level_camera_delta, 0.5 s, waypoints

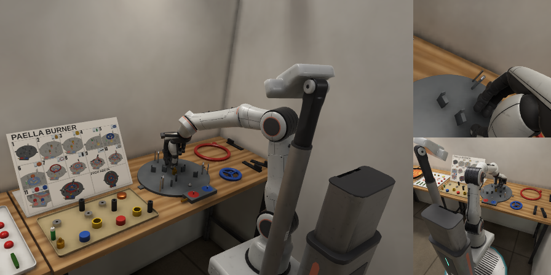R -86 712 1330, 0 100 0, -42 0 91, 23, tips 22 47 175, 34 91 178, 9 91 178, -14 57 94, -31 55 84. Base. Camera 760, 5 39 92, 99 -12 0

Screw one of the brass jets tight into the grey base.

R524500485501500500507t500493501i500500501m500499500r500500500l500500500 B500500500
